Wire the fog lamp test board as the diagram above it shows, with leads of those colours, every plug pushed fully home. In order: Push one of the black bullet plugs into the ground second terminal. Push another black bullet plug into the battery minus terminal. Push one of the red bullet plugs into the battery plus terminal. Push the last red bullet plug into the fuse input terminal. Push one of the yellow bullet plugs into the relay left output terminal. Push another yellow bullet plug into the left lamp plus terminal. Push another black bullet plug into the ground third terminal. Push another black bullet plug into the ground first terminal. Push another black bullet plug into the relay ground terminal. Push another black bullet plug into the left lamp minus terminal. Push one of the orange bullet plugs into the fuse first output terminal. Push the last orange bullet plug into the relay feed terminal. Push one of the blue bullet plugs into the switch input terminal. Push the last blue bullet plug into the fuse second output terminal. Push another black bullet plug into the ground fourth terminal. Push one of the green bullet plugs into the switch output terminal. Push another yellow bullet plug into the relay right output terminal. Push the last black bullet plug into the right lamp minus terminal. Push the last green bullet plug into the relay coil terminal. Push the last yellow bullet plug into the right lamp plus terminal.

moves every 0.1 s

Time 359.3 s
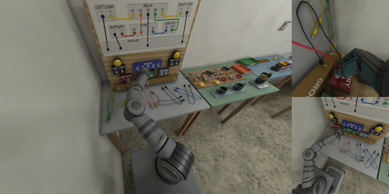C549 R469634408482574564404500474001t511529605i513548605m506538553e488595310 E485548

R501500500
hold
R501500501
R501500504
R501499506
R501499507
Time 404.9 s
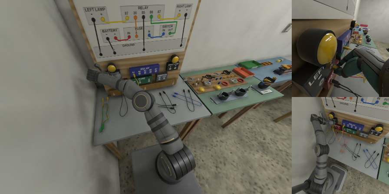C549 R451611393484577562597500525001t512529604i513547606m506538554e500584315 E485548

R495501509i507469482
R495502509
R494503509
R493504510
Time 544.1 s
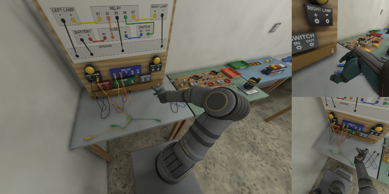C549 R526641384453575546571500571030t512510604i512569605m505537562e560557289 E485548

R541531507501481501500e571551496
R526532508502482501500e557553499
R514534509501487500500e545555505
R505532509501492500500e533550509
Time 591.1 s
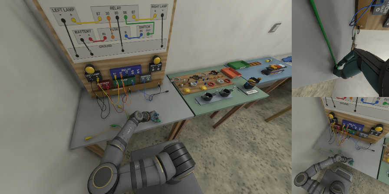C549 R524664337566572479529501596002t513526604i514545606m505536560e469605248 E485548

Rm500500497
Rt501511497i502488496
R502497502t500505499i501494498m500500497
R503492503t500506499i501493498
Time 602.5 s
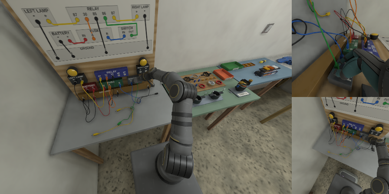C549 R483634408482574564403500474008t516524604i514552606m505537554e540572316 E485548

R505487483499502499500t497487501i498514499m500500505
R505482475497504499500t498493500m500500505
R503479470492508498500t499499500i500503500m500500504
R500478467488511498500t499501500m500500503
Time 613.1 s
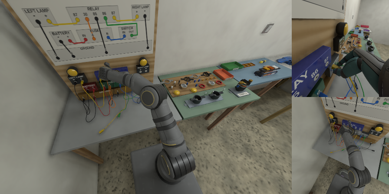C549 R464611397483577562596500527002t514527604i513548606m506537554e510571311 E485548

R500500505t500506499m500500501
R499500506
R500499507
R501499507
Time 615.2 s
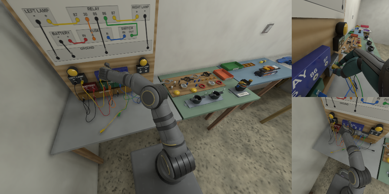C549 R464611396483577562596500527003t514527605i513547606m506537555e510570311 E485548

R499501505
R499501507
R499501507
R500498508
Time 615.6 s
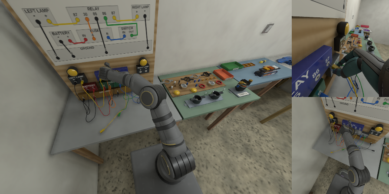C549 R464612398483577562596500527003t514527605i513547606m506537555e509572312 E485548

R501497507
hold
hold
R501499503t500509498i501492498
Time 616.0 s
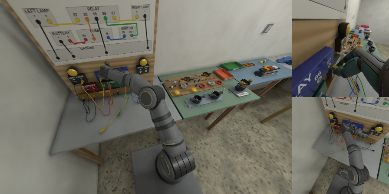C549 R464611400483577562596500527003t514527605i513547606m506537555e508573312 E485548

Rt501510497i502491497
Rt501511497i502489496m500500499
Rt502512496i502487495m500501498
Rt502513496i502487495
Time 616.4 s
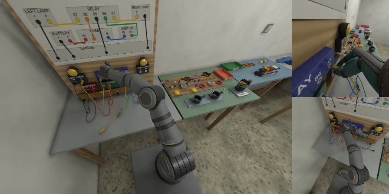C549 R464611400483577562596500527002t513528605i513547606m506537554e508573313 E485548

Rt503513496i503486495
hold
R500500503t503519493i503480491
R499501506t504528487i504471483
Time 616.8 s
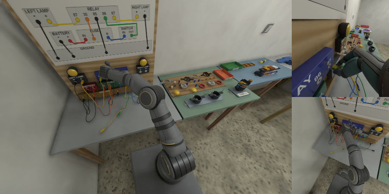C549 R464611400483577562596500527002t513528604i515547606m506538553e508573313 E485548

R497501508t505529487
R497501510t506529486
R496501511
R496501510
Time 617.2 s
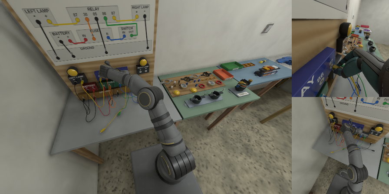C549 R463611402483577562596500527001t512529604i513547606m506538553e507575314 E485548

R495502510
R495503510
R494503510t505527487
R493503509
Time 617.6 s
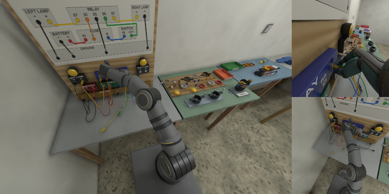C549 R462611404483577562596500527000t511530604i513548606m506538553e504578315 E485548

hold
R494503508
hold
hold
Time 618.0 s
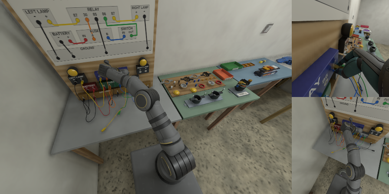C549 R462611404483577562596500526000t508531603i513549606m506538553e503579315 E485548

hold
R498504503t506521491i505474487
R500503501t503508498i502489497
R501503499t500499500i500501500
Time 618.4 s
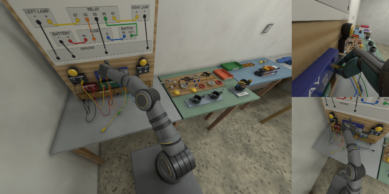C549 R462611404483576562596500527001t509531603i513550607m506538553e504579315 E485548

R502503499t500499500
R502503499t500498500i500501500
R502501498t500498500i500501500
R503497494500500501500t500495500i499505499m500500501
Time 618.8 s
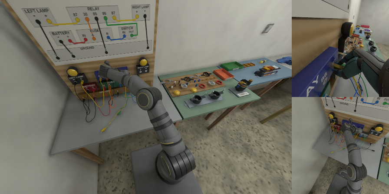C549 R463612403483577562596500527004t509528603i513552607m506538553e506577314 E485548

R505494489500499501500t502488500i500510498m500498503
R510489482500498501500t503485501i500513499m500497505
R517486477498495500500t503489501m500500504
R524486477494491498500i500505500m500500505
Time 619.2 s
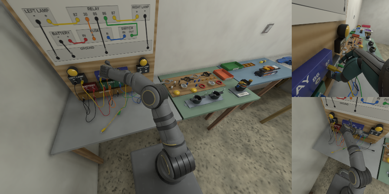C549 R466609397480577561595501530024t511514604i513565605m506536558e511570311 E485548

R529489481489486496500t501498500m499501505
R532493488486483494500
R532495493484482492500t501500500
R531497496484481491500
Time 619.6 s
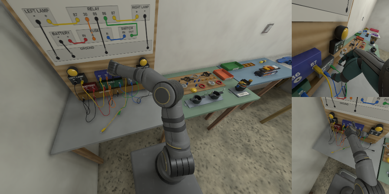C549 R475607393476586545588500547025t512513604i513566605m505537562e521561306 E485548

R531498498484481491500
R530499499485481490500
R530500500486481490500
R529502500487481489500
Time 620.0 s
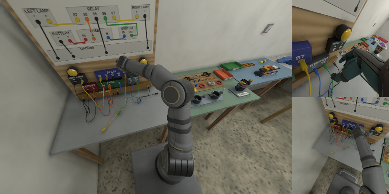C549 R484607391479594526577500564025t513513604i513566605m505537562e528558303 E485548

R528503501487481488500
R527505501488481487500
R526507502488481486500
R526509503489481486500
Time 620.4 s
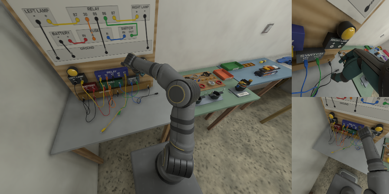C549 R493609391489599509562500579025t513513604i513566605m505537562e533558303 E485548

R525510503490481486500
R524512504491481485500
R523513504492481485500
R523515505492481484500
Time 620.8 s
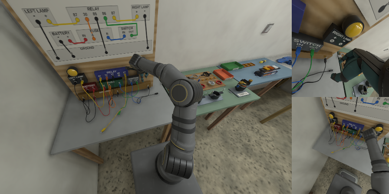C549 R501613392504600498544500590025t513513604i513566605m505537562e536559304 E485548

R522516505493481484500
R522519505494481484500
R521520506495481484500
R520522506496481484500
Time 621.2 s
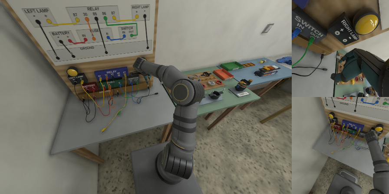C549 R508618393523597494524500597025t513513604i513566605m505537562e538560306 E485548

R520523507497481483500
R520525507498480483500
R519526507499480483500
R518528507500480483500
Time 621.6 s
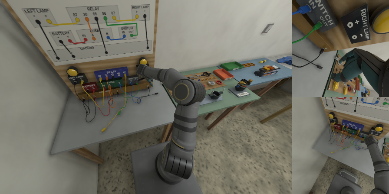C549 R515626396541591499503500600025t513513604i513566605m505537562e539561307 E485548

R518529507501481483500
R518532507502481483500
R518535506502481483500
R517541506503482484500
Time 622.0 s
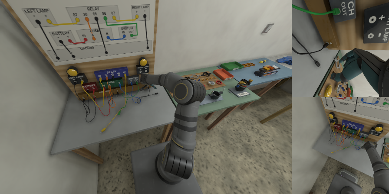C549 R521636398557582511482499598025t513513604i513566605m505537562e540563308 E485548

R515547506503483485500
R509549505503487488500e502519519
R504547504502491492500
R500538503
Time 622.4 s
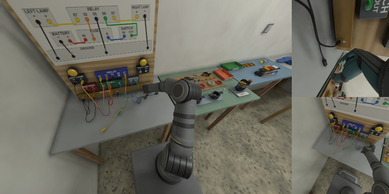C549 R525651400564573521468500595025t513513604i513566605m505537562e541568313 E485548

R499529502501498498500
R499517502501499499500
hold
hold
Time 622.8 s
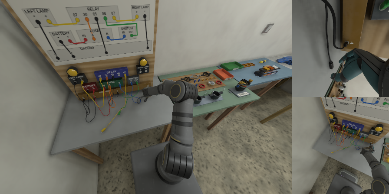C549 R524657401565572523467500594025t513513604i513566605m505537562e540572316 E485548

R500500500
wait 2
R502501503t500505500i500495500
R503503506500501500500
R504507509500502499500i500495500
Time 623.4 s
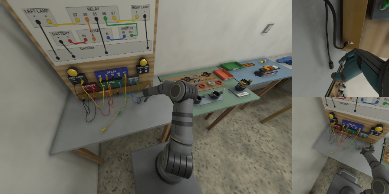C549 R525657401565572523467500594020t513517604i513563605m505537562e540572317 E485548

R503511509t500504500i500495500
R503513507i500495500
R502514504500501500500t500504500i500495500
R501512502t500504500i500495500
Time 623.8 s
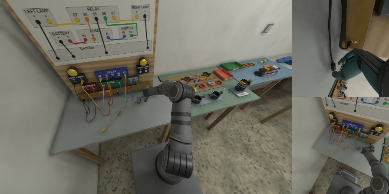C549 R526661404566572522469500595014t513520604i513557605m505537562e540576319 E485548

R500509501t500504500i500495500
R500506500t500504500i500495500
Rt500504500i500495500
Rt500504500i500495500
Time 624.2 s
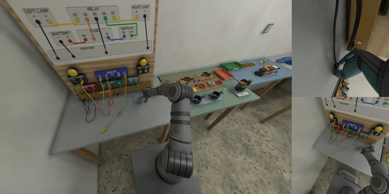C549 R526664404566572521469500595006t513525604i513552606m505537562e539577320 E485548

Rt500504500i501495500
Rt500504500i501494500
Rt500502499i501497499
Rt500506498i501493497m500500499
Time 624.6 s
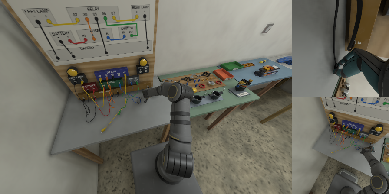C549 R526664404566572522469500595003t513527605i514549606m505537562e539577320 E485548

Rt501511496i502489495m501500497
Rt501510497
Rt501506498i501494498m500500497
R500497500500499500500t500504499i500495499m500500497
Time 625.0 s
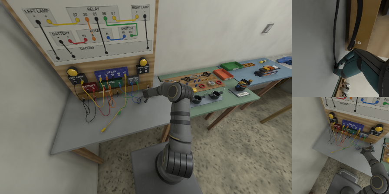C549 R526664404566572521469500595002t513528604i514548605m505537559e539577320 E485548

R499491500500498500500
R498482499500495499500m500500497
R497472497500492499500i501495498
R495466495500487499500
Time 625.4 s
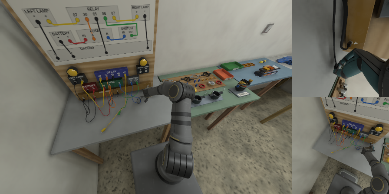C549 R525659404566571524465500594003t513527604i513548606m505537556e540574318 E485548

R494465494500481500500e512473475
R494468494500477500500
R494472494500475501500
R494476494499475501500t501505499
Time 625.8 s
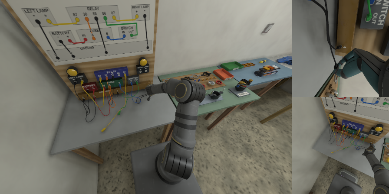C549 R523649402559571538445500584003t513527604i514548605m505537555e543565310 E485548

R494478493499474501500
R494479493499474501500
R495479494499474501500
R495480494499474501500
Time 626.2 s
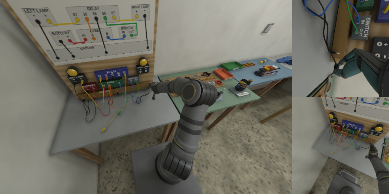C549 R520642401545572553424500565003t513527604i514548605m505537555e547560303 E485548

R495480495498474501500
R494478495499474501500t501506498
R493477496499474500500t501507498i501494498m500500499
R493475497499474500500t500505499i500495499
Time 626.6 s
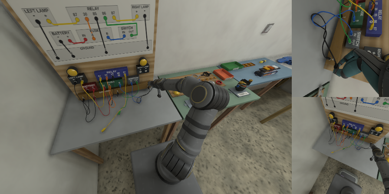C549 R517635399528573562409500541002t514528604i514548605m505537555e553559298 E485548

R492473499499474500500
R491468500499474500500i501494498e504499498
R488463502500474501500i501495498m500500501e500500501
R486458505500475501500e497501505
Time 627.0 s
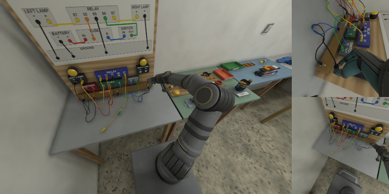C549 R514626399510574567401501514003t513527605i513548605m505537555e555559297 E485548

R484456508501476501500
R484460512500477500500
R485470517500478500500
R488482519499481500500t501506498i501494498
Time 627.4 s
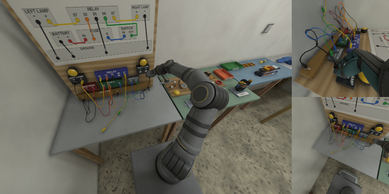C549 R508613403492573567401500487003t513527605i513548605m505537556e554562302 E485548

R491492518499485500500t501508498i501493498m500500499
R494498513499490500500t501509497i501491497m500500498
R497500508t501510497i502490497
Rt500508497i501491497m500501498
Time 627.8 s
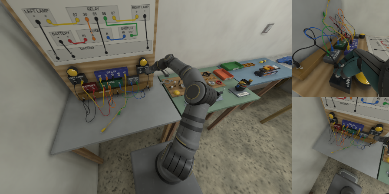C549 R506611407482574565403500474002t514528604i513548606m505537554e553568309 E485548

Rt500504499i501495498
Rm500500501
R500500500
hold
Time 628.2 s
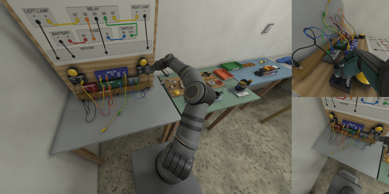C549 R505611408482574565404500474003t513527604i514548605m505538554e553568310 E485548

R500501500
R499502501
R498504502
R498505504
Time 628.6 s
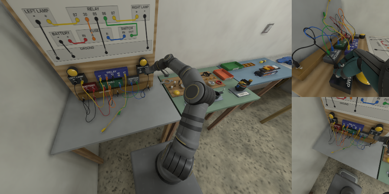C549 R505612408482574565404500474003t513527604i514548605m505537554e553569310 E485548

R498504505
R498501506
R499498505
R499497504
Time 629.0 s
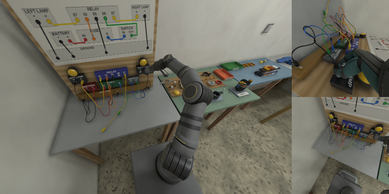C549 R504613409482574565404500474003t513527604i514548605m505537554e552570312 E485548

R500496504
R500496503
hold
Rt500506498m500500501
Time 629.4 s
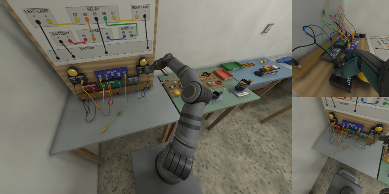C549 R504612410482574565404500474003t514527604i514548605m505537554e551571313 E485548

Rt501507498i501494498
Rt501509498i501493498m500500499
Rt501509497i501491497
R500499502t501512496i502488496
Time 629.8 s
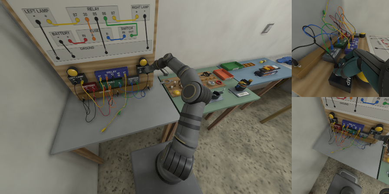C549 R504611410482574565404500474002t514528604i514548605m506537554e551571313 E485548

R500500504t501520492i503479491
R500500507t502526487i505473485
R500501509t502526487
R499501510t502527487i504473485m500500499
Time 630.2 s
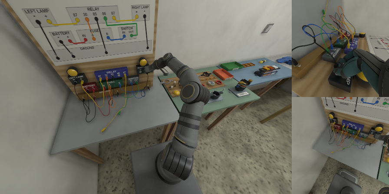C549 R504611412482574564404500473000t514529604i514547605m506537554e551572314 E485548

R500501511i505473485
R501501510
R502501511
R502502512
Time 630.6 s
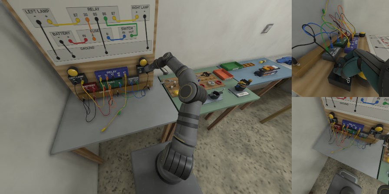C549 R504611413482574564404500473000t515529604i514547605m506537553e550574316 E485548

R502502513
R503503514
hold
hold
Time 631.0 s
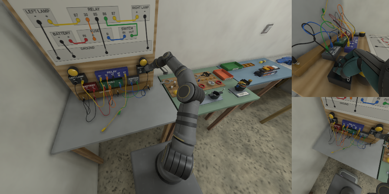C549 R504611415481575564404499473000t516531603i514549606m506537553e549575318 E485548

hold
hold
R502503505t500514495i503482493
R501503502t500501500i500498500
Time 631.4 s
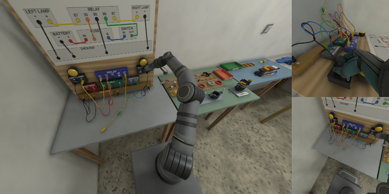C549 R504611415481574565404499473000t518532603i521550606m506537553e549575318 E485548

R501504499t499499500i496500499
R501504496t499498500i493501499
Rt500497500i498500499
R500500497t500497500i499501500
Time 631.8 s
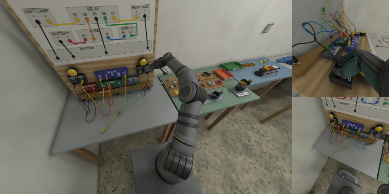C549 R504612414482574565404500474003t516529603i514553606m506537553e550574315 E485548

R501497494t499492500i499507499m500499503
R502494489500501499500t498486501i499513499m500499506
R502488481499502499500t498487501m500499507
R501483472498503499500m500500505
